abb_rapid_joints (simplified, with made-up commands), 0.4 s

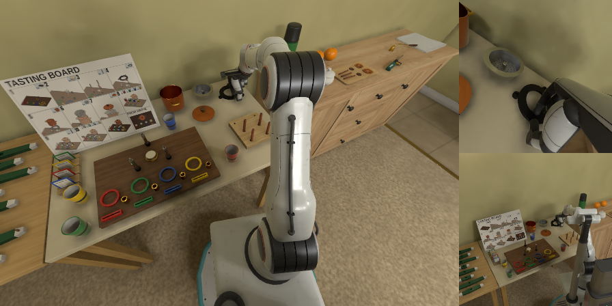R joints 5 35 82 3 37 -32, 790 -21 1, -6 -3 -100, 99 15 -7, 5, tips 23 46 155, 26 80 157, 9 64 89, -14 60 80, -31 59 72. Torso joints 358. Base. Camera 14 144 614, 57 -10 -82, -17 -99 0
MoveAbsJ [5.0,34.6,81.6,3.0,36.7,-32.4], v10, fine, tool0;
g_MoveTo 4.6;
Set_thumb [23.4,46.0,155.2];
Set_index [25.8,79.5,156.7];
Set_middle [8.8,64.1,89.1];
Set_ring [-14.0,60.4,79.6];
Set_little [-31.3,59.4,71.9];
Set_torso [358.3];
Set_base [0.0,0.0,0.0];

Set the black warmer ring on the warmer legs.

MoveAbsJ [3.0,38.1,71.6,-11.1,50.5,-28.0], v150, fine, tool0;
g_MoveTo 0.0;
Set_thumb [26.7,63.6,146.7];
Set_index [29.0,63.5,147.7];
Set_middle [8.8,63.5,89.7];
Set_ring [-14.6,61.3,79.2];
Set_little [-30.9,59.6,71.8];
Set_base [0.0,0.1,0.0];
